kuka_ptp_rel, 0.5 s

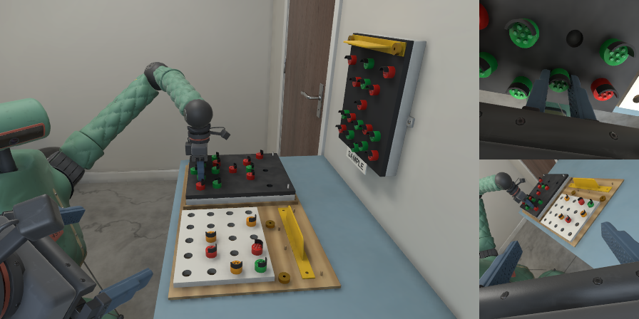R joints 64 101 -25 104 154 -77 -15, 492 -568 310, 43 81 -40, 73 -57 -37, 110. L joints 132 38 -108 118 -57 84 -108, 590 78 71, 0 0 -100, -2 -100 0, 26. Torso joints 271. Base. Camera 617 -887 561, 9 91 -41, 99 -10 1

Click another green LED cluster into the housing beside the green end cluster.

R: PTP_REL {A1 -0.29, A2 -0.45, A3 0.42, A4 -0.21, A5 -0.39, A6 -0.16, A7 0.33}
L: PTP_REL {A1 -0.96, A2 0.02, A3 -0.28, A4 0.40, A5 -0.95, A6 -0.64, A7 0.28}
L: GRIP(14.2)
SET_torso({t1 -1.1})
